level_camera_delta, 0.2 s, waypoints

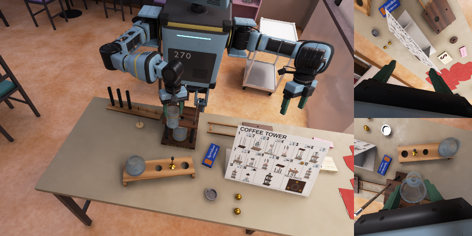R 16 670 636, 4 99 -13, -96 1 -29, 58. L 497 562 580, 8 98 -20, 92 1 39, 87. Base. Camera 993, 4 74 67, 100 -5 0

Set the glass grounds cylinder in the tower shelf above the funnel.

R537512576500492500495 L500500500501501500500 B500500500
